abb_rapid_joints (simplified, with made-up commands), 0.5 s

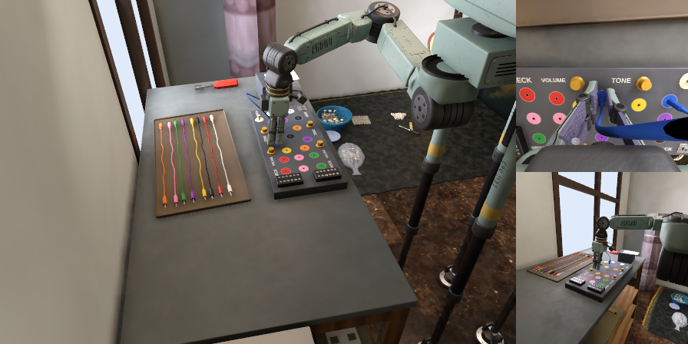R joints 92 104 -85 120 102 -82 29, 604 -206 50, 9 0 -100, -1 -100 0, 15. Torso joints 577. Base. Camera 784 778 728, -10 -77 -63, -98 17 -5
MoveAbsJ [91.9,104.1,-85.3,120.4,102.1,-82.0,29.2], v10, fine, tool0;
g_MoveTo 14.7;
Set_torso [577.3];
Set_base [0.0,0.0,0.0];

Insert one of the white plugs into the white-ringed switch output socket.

MoveAbsJ [93.5,107.3,-80.8,119.8,109.0,-87.7,27.9], v100, fine, tool0;
g_MoveTo 15.0;
Set_torso [579.1];
Set_base [-0.1,-0.1,0.0];
